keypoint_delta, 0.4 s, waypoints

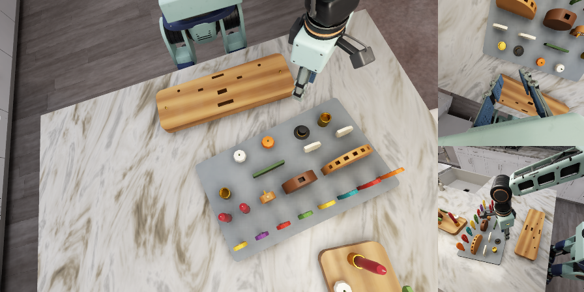R 113 514 311, -1 100 1, -55 0 -84, 45. Camera 700, -17 94 31, 98 17 0

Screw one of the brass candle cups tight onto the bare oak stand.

R570604469474500509532500489
